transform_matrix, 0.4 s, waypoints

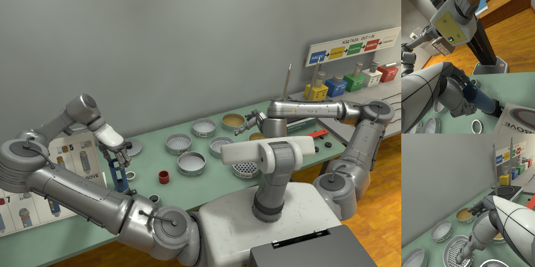R 618 -180 942, 55 53 -64, 70 -72 0, 104, tips 9 -10 133, 25 112 135, 7 113 135, -11 113 131. L 506 361 948, 1 0 -100, 67 74 0, 45, tips 14 -20 134, 26 -81 135, 6 -81 135, -11 -44 65. Base. Camera -304 260 1711, 75 -20 -63, -26 -97 1
right matrix: 0.461 0.697 0.550 0.618 0.449 -0.717 0.532 -0.180 0.765 0.002 -0.643 0.942; gripper: 0.104; thumb: 0.009 -0.010 0.133; index: 0.025 0.112 0.135; middle: 0.007 0.113 0.135; ring: -0.011 0.113 0.131
left matrix: -0.738 0.674 0.008 0.506 0.674 0.738 -0.004 0.361 -0.009 0.003 -1.000 0.948; gripper: 0.045; thumb: 0.014 -0.020 0.134; index: 0.026 -0.081 0.135; middle: 0.006 -0.081 0.135; ring: -0.011 -0.044 0.065
base: 0.000 0.000 0.000

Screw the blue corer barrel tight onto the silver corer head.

right matrix: 0.461 0.697 0.549 0.618 0.448 -0.717 0.534 -0.180 0.766 0.000 -0.643 0.942
left matrix: 0.038 0.999 0.003 0.505 0.999 -0.038 0.005 0.360 0.005 0.003 -1.000 0.948; gripper: 0.030; thumb: 0.015 -0.043 0.129; index: 0.024 -0.069 0.133; middle: 0.006 -0.069 0.132; ring: -0.011 -0.045 0.061
